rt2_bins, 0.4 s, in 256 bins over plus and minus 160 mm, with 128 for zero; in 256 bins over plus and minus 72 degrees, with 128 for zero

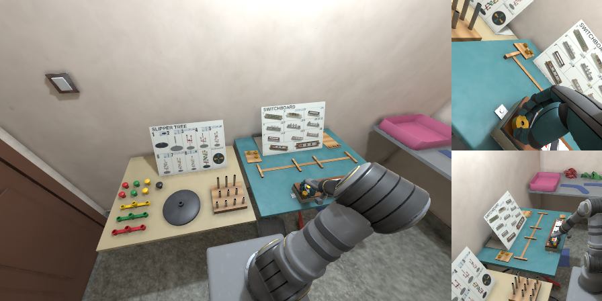R 320 -285 65, -1 0 -100, 100 7 -1, 17, tips 11 25 104, 20 53 105, 6 55 106. Base. Head -10 44. Camera 20 144 695, 71 -12 -69, -17 -98 0

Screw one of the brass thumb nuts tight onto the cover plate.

0 128 128 128 128 128 128 181 127 119 130 129 133 129 129 134 130 128 128 128 128 128
